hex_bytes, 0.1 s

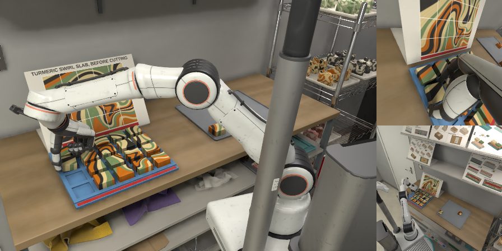R -377 680 875, -15 99 -6, 33 11 94, 45, tips 21 21 177, 21 113 178, 9 62 106, -14 57 94, -30 56 85. Base. Camera 724, 2 52 86, 100 -4 0

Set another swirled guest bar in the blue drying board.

800800800800800800B1A7FD7C98018037D4800800800800800800800800800800800800800
